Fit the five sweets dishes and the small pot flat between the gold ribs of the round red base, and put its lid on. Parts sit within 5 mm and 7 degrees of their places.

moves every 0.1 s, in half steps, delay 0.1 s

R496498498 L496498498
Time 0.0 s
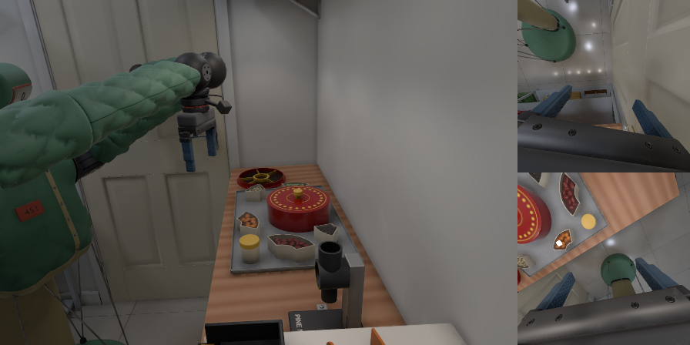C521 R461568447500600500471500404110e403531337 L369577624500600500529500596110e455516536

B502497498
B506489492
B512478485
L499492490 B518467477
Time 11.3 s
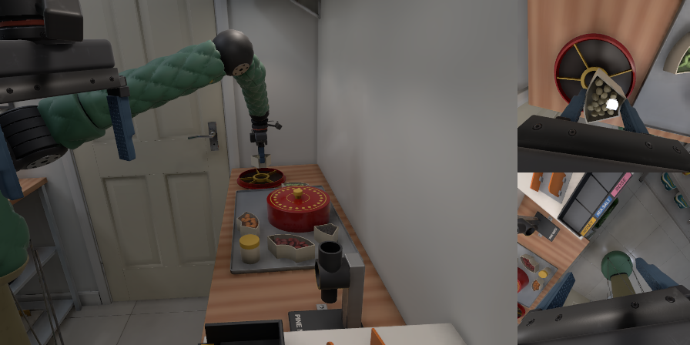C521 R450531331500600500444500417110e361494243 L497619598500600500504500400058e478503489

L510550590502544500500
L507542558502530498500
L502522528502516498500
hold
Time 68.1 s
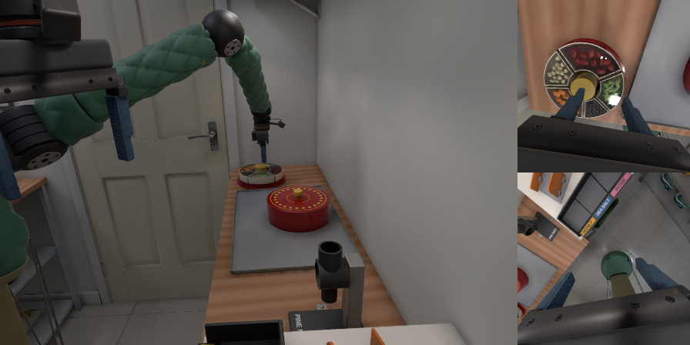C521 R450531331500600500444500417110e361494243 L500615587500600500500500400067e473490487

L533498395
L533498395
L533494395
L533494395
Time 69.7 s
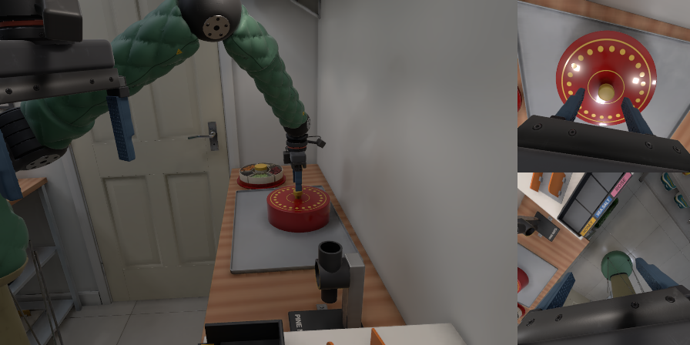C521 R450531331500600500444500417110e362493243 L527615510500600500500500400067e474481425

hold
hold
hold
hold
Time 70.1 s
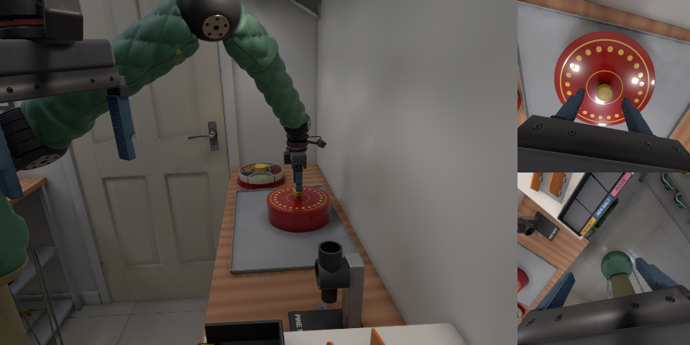C521 R450531331500600500444500417110e362493243 L527615510500600500500500400067e474481425

L498506498500502500480
L500518498
L498530498
L498534500
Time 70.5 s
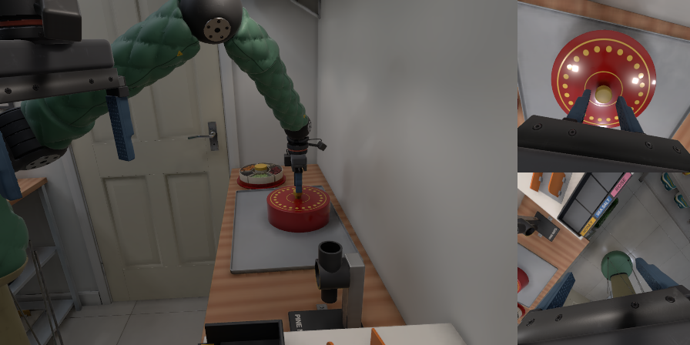C521 R450531331500600500444500417110e362493243 L528617509500600500499500400047e475483425

L496528500
L496516500
L496504498
hold
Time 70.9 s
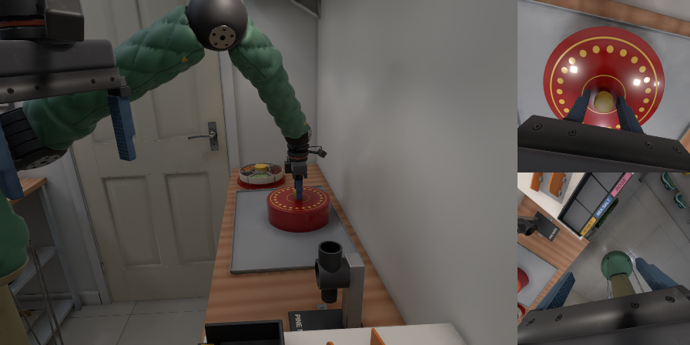C521 R451531331500600500444500417110e362493243 L528623509500600500499500400047e477486427

hold
hold
L498496500500500500476
hold
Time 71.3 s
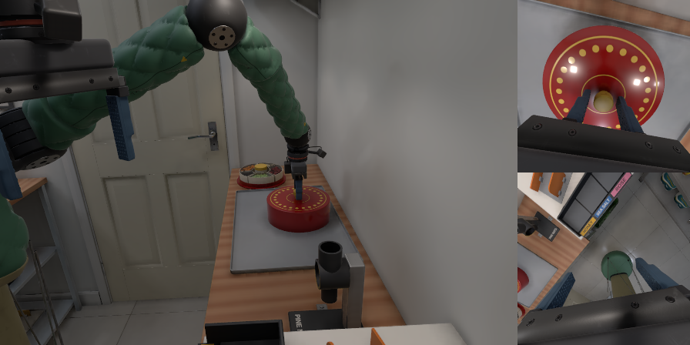C521 R450531331500600500444500417110e361493243 L527623509500600500499500400047e477486427

hold
hold
L496492500
L496480502
L495462506
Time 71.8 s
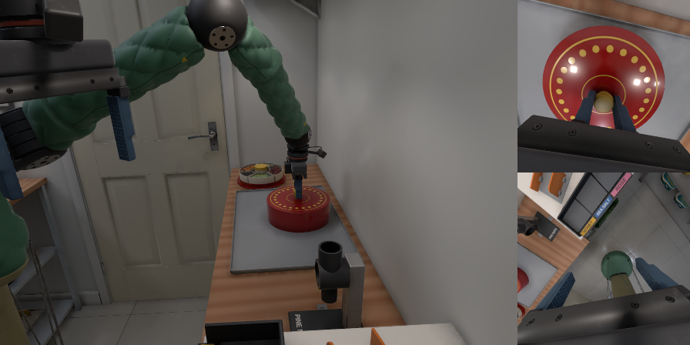C521 R450531331500600500444500417110e362493243 L527623509499600500499500400031e477486427

L490434523
L480412544
L474408568
L469422581
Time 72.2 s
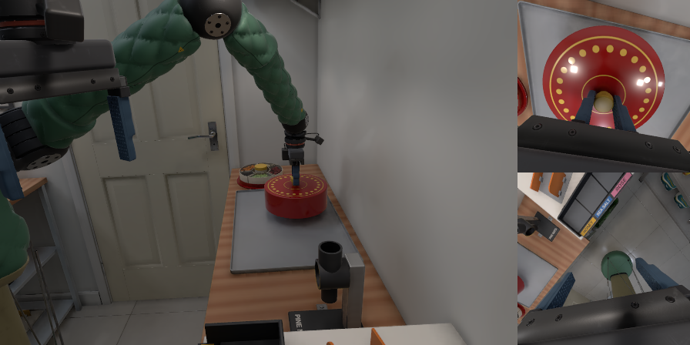C521 R450531331500600500444500417110e361493243 L525610516500600500499500400031e474480428

L466446593
L465464601
L463482604
L461490606
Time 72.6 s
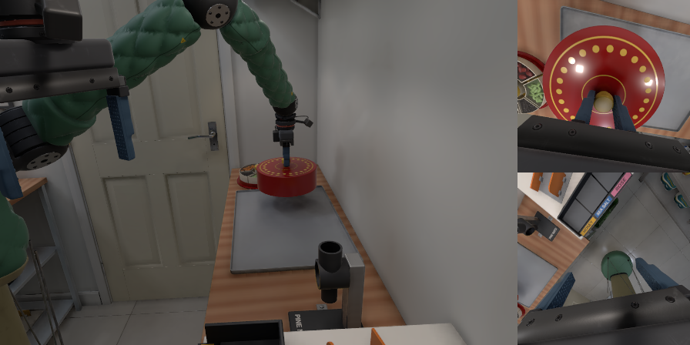C521 R450531331500600500444500417110e362493243 L519602535500600500499500400031e472475439

L459492604500498498500
L459492602
L459490604
L461492604502500500500
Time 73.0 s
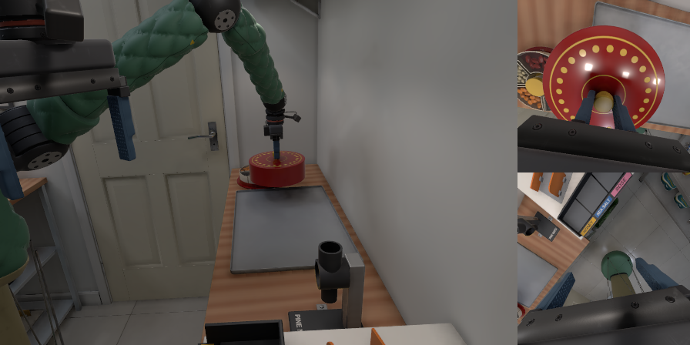C521 R450531331500600500444500417110e361494243 L511601556500600499500499400031e473476456

L461492604
L461494604
L461492604
L459492604
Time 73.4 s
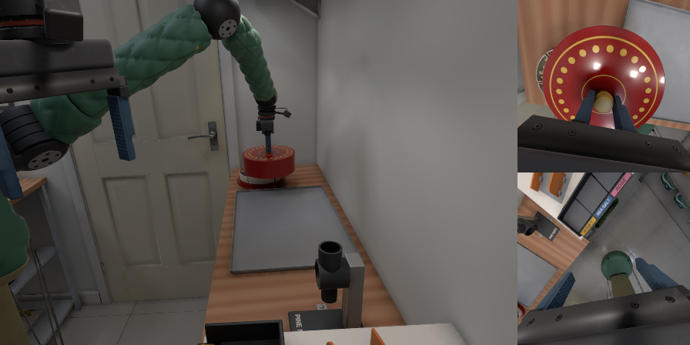C521 R450531331500600500444500417110e361494243 L504602578500600500500500400031e472479473

L460492600
L463494589
L475502562
L485508535
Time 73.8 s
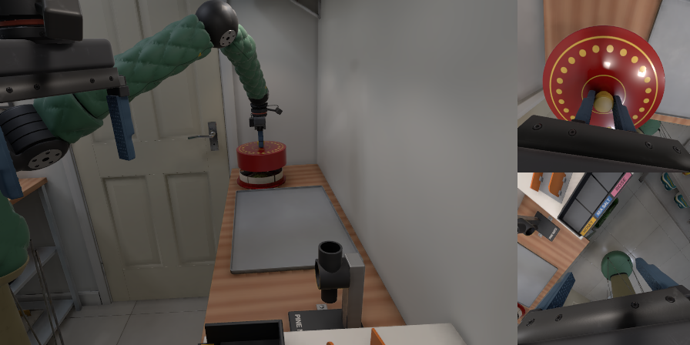C521 R450530331500600500444500417110e361494243 L497602598500600500500500400031e469484489

L493504515
L496496502
hold
hold
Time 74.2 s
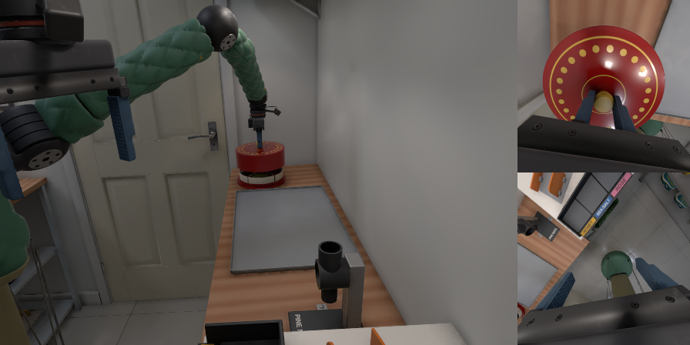C521 R451531331500600500444500417110e361494243 L496604601500600500500500400031e469486493

L494504499
L494516499
L494526499
L496528498
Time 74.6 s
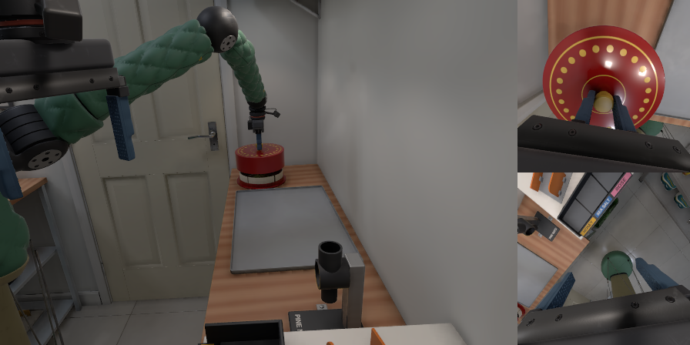C521 R450531331500600500444500417110e361494243 L495607601500600500500500400031e469487494

L496536498
L498544498
L496542498
L496532500
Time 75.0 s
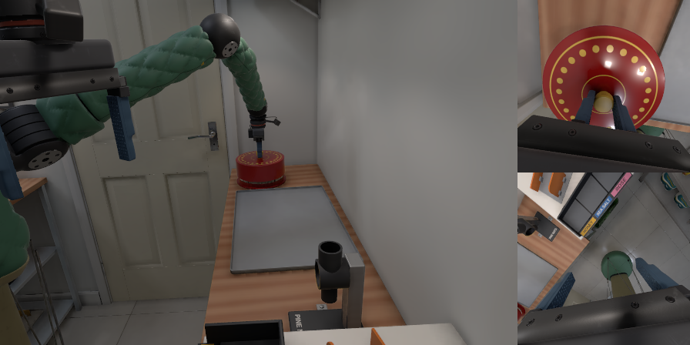C521 R450531331500600500444500417110e361494243 L495616600500600500500500400031e470491497

L498520500
L498512498
L498508498
L496504498
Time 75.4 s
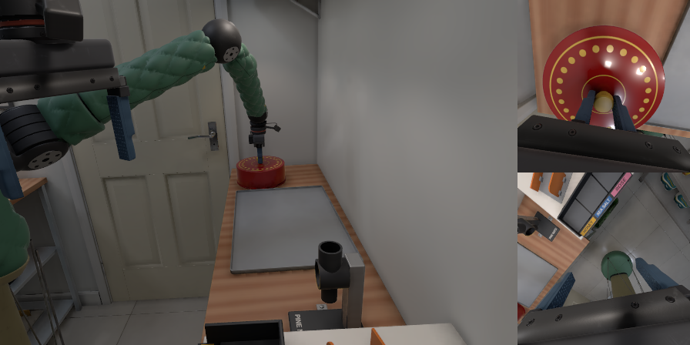C521 R450531331500600500444500417110e361494243 L495622600500600500500500400031e470495499

L496500500
hold
hold
L496502500500498500521
hold
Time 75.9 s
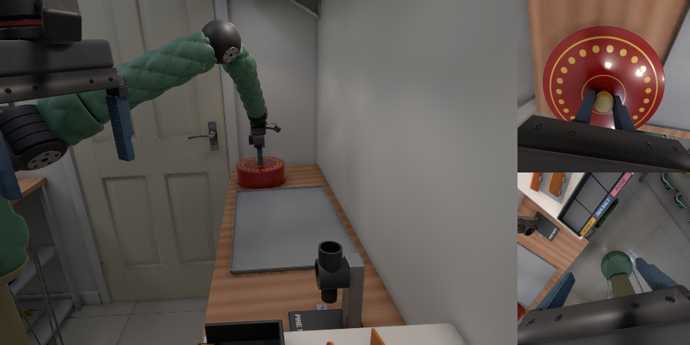C521 R450531331500600500444500417110e361494243 L495622600500600500500500400031e470495499

L496500498500500500500
L496496500
L496480500
L492460499
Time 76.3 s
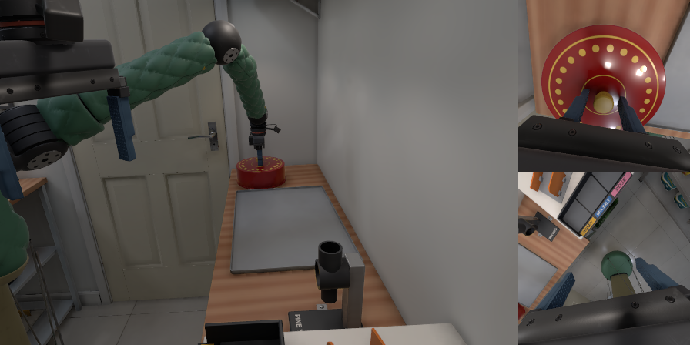C521 R451531331500600500444500417110e361494243 L495623600500600500500500400052e470496500

L472434496
L447412494
L425408494
L411418494
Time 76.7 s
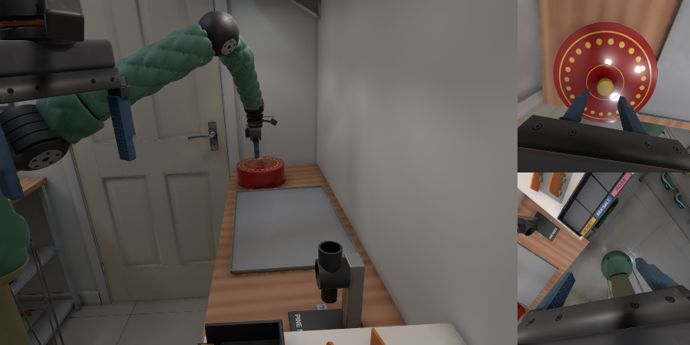C521 R451531331500600500444500417110e361494243 L490612600500600500500500400052e468488496

L399440495
L397458497e487470491
L413480497
L442490497
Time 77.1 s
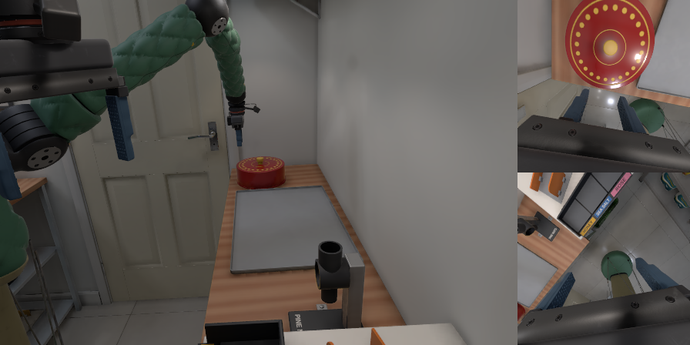C521 R450531331500600500444500417110e361494243 L471599599501600500500500400052e463476493

L472496496
L488496499
hold
hold
